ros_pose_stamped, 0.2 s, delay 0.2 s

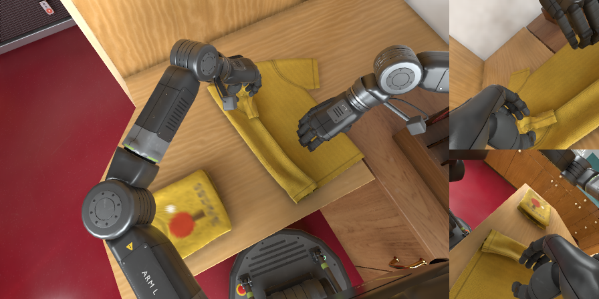R 403 -116 911, 0 0 -100, -13 99 0, 31, tips 15 24 124, 21 70 125, 4 70 125, -13 70 122, -27 73 110. L 588 10 910, 1 0 -100, -17 98 -1, 27, tips 15 -26 124, 21 -68 125, 4 -68 125, -13 -68 121, -27 -70 109. Base. Camera 245 159 1532, 33 -8 -94, -33 -94 -3
right_pose: {position: {x: 0.4030, y: -0.1161, z: 0.9115}, orientation: {x: 0.065, y: -0.998, z: 0.000, w: 0.000}}
right_gripper: {position: 0.0312}
right_thumb: {thumb_x: 0.0151, thumb_y: 0.0237, thumb_z: 0.1242}
right_index: {index_x: 0.0209, index_y: 0.0697, index_z: 0.1253}
right_middle: {middle_x: 0.0039, middle_y: 0.0701, middle_z: 0.1252}
right_ring: {ring_x: -0.0127, ring_y: 0.0705, ring_z: 0.1215}
right_little: {little_x: -0.0274, little_y: 0.0727, little_z: 0.1096}
left_pose: {position: {x: 0.5884, y: 0.0103, z: 0.9096}, orientation: {x: -0.087, y: 0.996, z: -0.002, w: 0.004}}
left_gripper: {position: 0.0269}
left_thumb: {thumb_x: 0.0152, thumb_y: -0.0257, thumb_z: 0.1242}
left_index: {index_x: 0.0211, index_y: -0.0676, index_z: 0.1255}
left_middle: {middle_x: 0.0039, middle_y: -0.0676, middle_z: 0.1250}
left_ring: {ring_x: -0.0125, ring_y: -0.0682, ring_z: 0.1214}
left_little: {little_x: -0.0273, little_y: -0.0703, little_z: 0.1092}
base: {forward: 0.0000, left: 0.0000, turn_left: 0.000}

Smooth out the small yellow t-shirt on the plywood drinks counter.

right_pose: {position: {x: 0.4502, y: -0.1187, z: 0.9165}, orientation: {x: 0.055, y: -0.999, z: 0.000, w: -0.001}}
right_gripper: {position: 0.0316}
right_thumb: {thumb_x: 0.0152, thumb_y: 0.0235, thumb_z: 0.1242}
right_index: {index_x: 0.0209, index_y: 0.0698, index_z: 0.1253}
right_middle: {middle_x: 0.0039, middle_y: 0.0702, middle_z: 0.1252}
right_ring: {ring_x: -0.0126, ring_y: 0.0706, ring_z: 0.1215}
right_little: {little_x: -0.0274, little_y: 0.0729, little_z: 0.1096}
left_pose: {position: {x: 0.5378, y: 0.0616, z: 0.9151}, orientation: {x: -0.087, y: 0.996, z: -0.002, w: 0.001}}
left_gripper: {position: 0.0271}
left_thumb: {thumb_x: 0.0154, thumb_y: -0.0259, thumb_z: 0.1242}
left_index: {index_x: 0.0210, index_y: -0.0676, index_z: 0.1254}
left_ring: {ring_x: -0.0125, ring_y: -0.0683, ring_z: 0.1214}
left_little: {little_x: -0.0270, little_y: -0.0702, little_z: 0.1091}
